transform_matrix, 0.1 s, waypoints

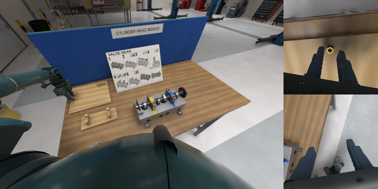R 376 -418 389, 28 -15 -95, -51 -86 -1, 58. L 448 588 44, 0 -1 -100, 98 22 0, 25. Base. Head 10 49. Camera 106 14 568, 65 12 -75, 18 -98 0
right matrix: 0.815 -0.508 0.279 0.376 -0.485 -0.861 -0.151 -0.418 0.317 -0.012 -0.948 0.389; gripper: 0.058
left matrix: -0.218 0.976 -0.002 0.448 0.976 0.218 -0.007 0.588 -0.006 -0.004 -1.000 0.044; gripper: 0.025
base: 0.000 0.000 0.000
head: 0.177 0.849

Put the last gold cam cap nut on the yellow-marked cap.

right matrix: 0.816 -0.505 0.280 0.376 -0.482 -0.863 -0.152 -0.418 0.319 -0.010 -0.948 0.389
left matrix: -0.208 0.978 -0.004 0.447 0.978 0.208 -0.002 0.587 -0.001 -0.004 -1.000 0.031; gripper: 0.024
